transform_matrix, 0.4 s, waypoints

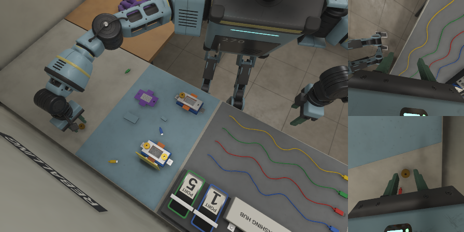R 559 -639 43, 1 0 -100, 92 -40 1, 40. L 397 208 151, 0 0 -100, 99 -11 0, 64. Base. Camera 778 -177 811, -40 -8 -91, -19 98 -1
right matrix: 0.397 0.918 0.011 0.559 0.918 -0.397 0.002 -0.639 0.007 0.009 -1.000 0.043; gripper: 0.040
left matrix: 0.112 0.994 0.004 0.397 0.994 -0.112 -0.002 0.208 -0.002 0.004 -1.000 0.151; gripper: 0.064
base: 0.000 0.000 0.000

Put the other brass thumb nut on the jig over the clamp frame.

right matrix: 0.427 0.904 0.011 0.552 0.904 -0.427 0.002 -0.646 0.006 0.010 -1.000 0.017
